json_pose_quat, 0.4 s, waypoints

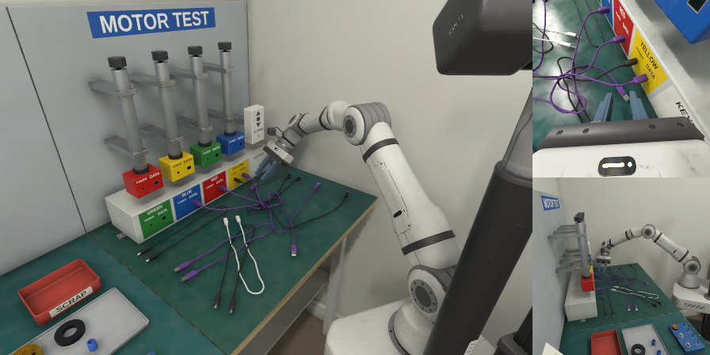R 711 194 52, -9 68 -73, 96 25 12, 30. Base. Camera -269 484 616, 83 -26 -49, -30 -95 0
{"arm": {"position": [0.711, 0.194, 0.052], "rotation": [0.255, -0.551, -0.748, -0.267], "gripper": 0.030}, "base": [0.000, 0.000, 0.000]}

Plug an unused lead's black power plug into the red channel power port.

{"arm": {"position": [0.710, 0.219, 0.020], "rotation": [0.253, -0.554, -0.746, -0.269]}}
